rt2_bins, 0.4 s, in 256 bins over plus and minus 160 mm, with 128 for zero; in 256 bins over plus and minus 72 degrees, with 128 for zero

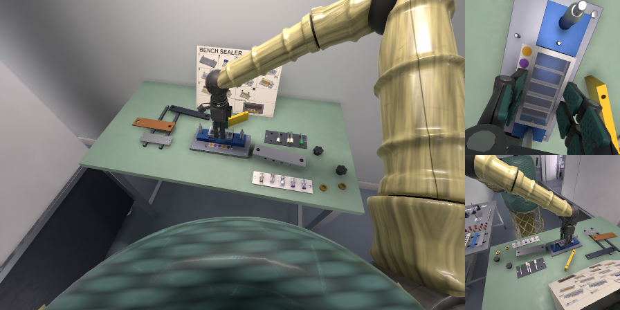R 709 14 82, -1 0 -100, 97 -24 -1, 51. Base. Head -3 54. Camera 124 -5 695, 59 -3 -81, -5 -100 0

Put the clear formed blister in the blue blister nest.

0 129 127 127 128 128 127 155 128 128 128 128 128
